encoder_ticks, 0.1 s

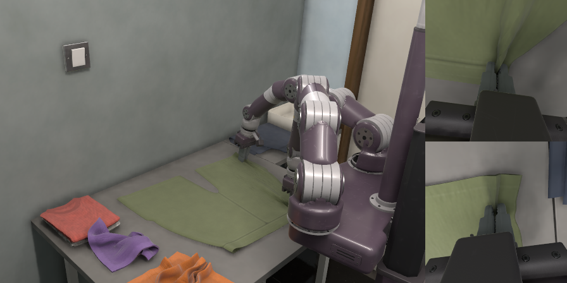R joints 14 73 3 57 1 37 -3, 619 -322 796, 17 -3 -99, -20 -98 -1, 6. L joints -56 42 29 89 9 23 36, 264 -137 796, -8 0 -100, -21 -98 1, 7. Torso joints 701. Base. Camera -308 1081 1667, 55 -71 -43, -78 -62 2
2203,2875,2085,2697,2061,2472,2018,6,1411,2522,2383,3056,2149,2311,2452,7,701,0,0,2048

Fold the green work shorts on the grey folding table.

2201,2876,2087,2698,2063,2468,2019,7,1414,2525,2385,3056,2151,2312,2448,7,701,0,0,2048
